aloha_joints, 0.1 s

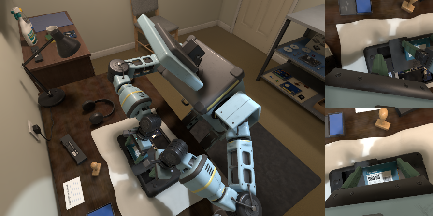R joints 137 1 -103 101 -108 84 102, 501 59 98, 49 -6 -87, -1 -100 6, 99. L joints 94 54 -47 131 -109 96 41, 478 216 130, 37 -19 -91, -42 -91 1, 0. Torso joints 299. Base. Camera 620 496 923, -36 -55 -75, -85 53 2
[1.636, 0.939, -0.823, 2.285, -1.900, 1.671, 0.713, 0.00, 2.384, 0.020, -1.792, 1.768, -1.893, 1.473, 1.785, 0.90, 0.299, 0.000, 0.000, 0.000]

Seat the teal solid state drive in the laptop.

[1.637, 0.939, -0.823, 2.286, -1.899, 1.671, 0.714, 0.00, 2.370, 0.018, -1.802, 1.779, -1.917, 1.459, 1.796, 0.81, 0.299, 0.000, 0.000, 0.000]
